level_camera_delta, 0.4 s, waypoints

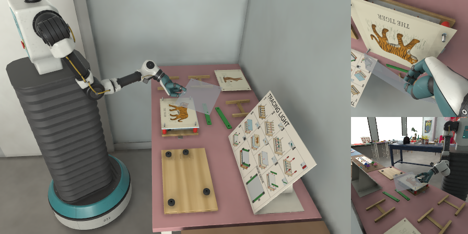R 49 777 1195, 93 -10 -36, 9 99 -4, 0, tips 15 40 123, 23 53 124, 6 53 124, -10 43 56, -22 41 51. Base. Camera 906, 0 62 78, 100 -1 0

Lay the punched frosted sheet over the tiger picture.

R486484467499490501500t500506498i499497499m500498498r500500500l501499501 B500500500
